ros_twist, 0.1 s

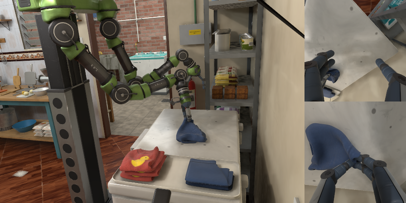R 554 102 84, 8 11 -99, -41 91 7, 0, tips 0 -9 145, 12 6 147, -12 5 147. L 557 375 183, 9 -14 -99, 82 57 0, 99, tips 0 59 145, 12 -58 147, -12 -57 147. Base. Camera 791 -1122 598, -32 90 -30, 95 31 -9

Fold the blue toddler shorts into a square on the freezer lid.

right_twist: {linear: {x: 0.014, y: -0.022, z: 0.097}, angular: {x: 0.11, y: -0.06, z: 0.14}}
right_gripper: {position: 0.000}
right_thumb: {thumb_x: 0.000, thumb_y: 0.000, thumb_z: 0.000}
right_index: {index_x: 0.000, index_y: 0.000, index_z: 0.000}
right_middle: {middle_x: 0.000, middle_y: 0.000, middle_z: 0.000}
left_twist: {linear: {x: 0.000, y: 0.000, z: 0.000}, angular: {x: 0.00, y: 0.00, z: 0.00}}
left_gripper: {position: 0.100}
left_thumb: {thumb_x: 0.000, thumb_y: 0.000, thumb_z: 0.000}
left_index: {index_x: 0.000, index_y: 0.000, index_z: 0.000}
left_middle: {middle_x: 0.000, middle_y: 0.000, middle_z: 0.000}
cmd_vel: {linear: {x: 0.000, y: 0.000}, angular: {z: 0.00}}
